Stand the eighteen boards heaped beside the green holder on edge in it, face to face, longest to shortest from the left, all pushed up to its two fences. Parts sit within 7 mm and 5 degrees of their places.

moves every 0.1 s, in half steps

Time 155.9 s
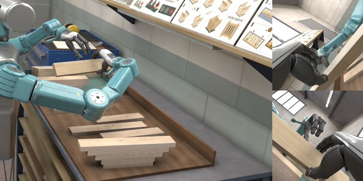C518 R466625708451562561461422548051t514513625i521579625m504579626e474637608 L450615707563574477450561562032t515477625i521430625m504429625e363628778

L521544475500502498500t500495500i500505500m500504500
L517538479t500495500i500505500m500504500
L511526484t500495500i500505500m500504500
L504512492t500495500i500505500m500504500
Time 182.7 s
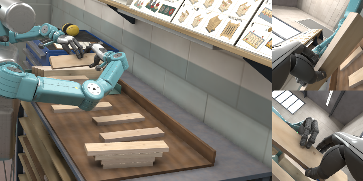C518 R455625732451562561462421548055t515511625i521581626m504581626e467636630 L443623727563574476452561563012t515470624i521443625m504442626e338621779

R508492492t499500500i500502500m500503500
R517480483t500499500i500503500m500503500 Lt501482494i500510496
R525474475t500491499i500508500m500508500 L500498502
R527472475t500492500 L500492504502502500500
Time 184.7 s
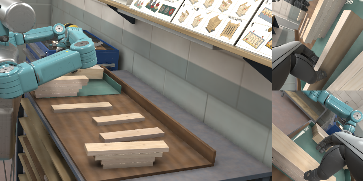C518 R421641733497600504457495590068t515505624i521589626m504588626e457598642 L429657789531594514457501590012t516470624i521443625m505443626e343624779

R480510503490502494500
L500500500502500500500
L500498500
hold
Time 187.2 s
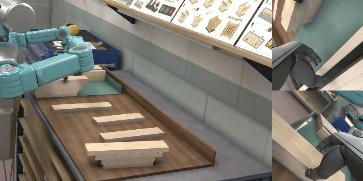C518 R425653736500600500457500590053t515511625i521580626m504580625e456605646 L432660791510580559448454572047t515486625i521424625m504424626e349624779

Rt503540489i499476494m501486497 L504502494529484517500t500506500
R500498500t503541488i499474494m501484496 L502508498531484517500
R500492500m500484496 L500514500529486515500
R502474500e496482498 L498512502524490513500e524498499
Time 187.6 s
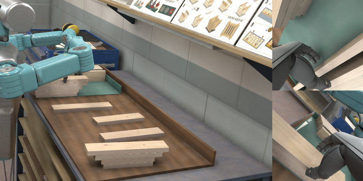C518 R425652736500600500457500590051t515513624i521579625m504580625e456605646 L432661791494566575447434554062t515492625i521415625m504415626e356625779

R504456500502500502500i500474494e498474492 L496508504516492511500
R512438496508498504500 L496506506
R522430493514496509500 L494508510500498502500
R534444487521494515500 L493504518
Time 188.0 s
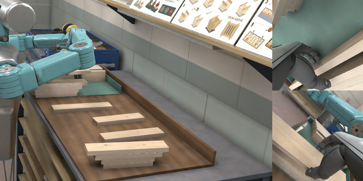C518 R427640736497600506456494590051t515513624i521579625m504580625e457600643 L430662793488560579449428547062t515492625i521415625m504415626e358625779

R543466486527492519500e546528452 L495502526
R547478484529492521500e546540448 L497502528
R547480486529490519500e538552455 L495500526m500500499
R547482486529490519500e531562461 L495500522
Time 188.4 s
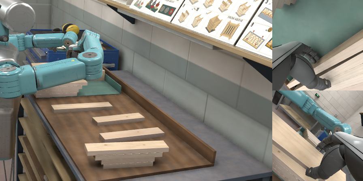C518 R436634733483595526453469583051t515513624i521579625m504580625e467609632 L430662798488560579449428547062t515492625i521415625m504415626e356624779

R547482486531492519500e525566463 L495500518
R549484484531492521500e519568469
R547482484529490521500 L500500504
R547484486529490519500
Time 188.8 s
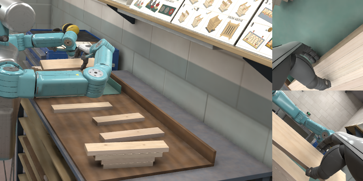C518 R445630730467583545454445570051t515513624i521579625m504580625e471623626 L429662800488561579449428547063t515492625i521414625m504414625e356624779

R546484488529492519500 L500500502i499501500
R546486488529492519500 Lm500501501
R540486489525492517500
R528490493520494513500
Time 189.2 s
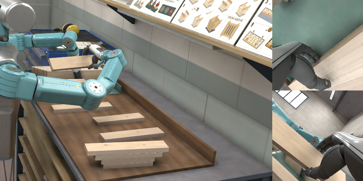C518 R455626728454567558459426553051t515513624i521579625m504580625e469634625 L429662800488561579449428547063t515492625i521414625m504414625e356624779

R518494495512496508500
R508496498506498504500 Li500502500m500502500
Rt505540488
hold
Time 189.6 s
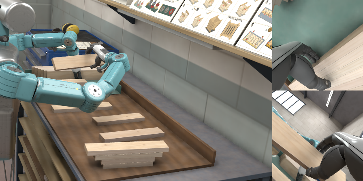C518 R457625728450561561461421548051t515513624i521579625m504580625e468636626 L429662800488561579449428547063t515492625i521415625m504414626e356624779

R500500500
Li501501500
L498492492498500500500t500496500m500501500
L497474474494500498500t500490500i501500500
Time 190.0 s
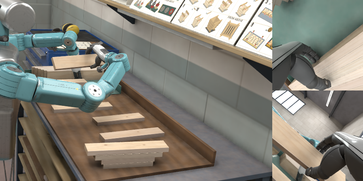C518 R457625728450562561461421548051t516513624i521579625m504580625e468636626 L429662800488561578449429548062t515491625i521415625m504415626e356624779

L494462458488500492500t500490500m500499500
L488460454481500485500t500500499i499503500m500502500
L480464453473502481500t500497499i499509500m500506499
L476466455469502479500t500497500i500505500m500505500
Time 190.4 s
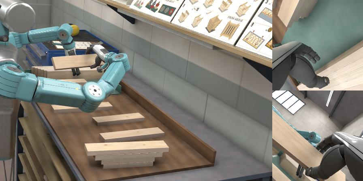C518 R457625728450562561461421548051t516513624i521579625m504580625e468636626 L427654790495572570443441557053t515485624i521418625m504417625e350622780

L472468453469502477500t500497500i500505500m500505500
L472468453469502477500t500498500i500504500m500505500
L474468453469504477500m500505500
L480468451467504477500t500498500i500502500m500501500
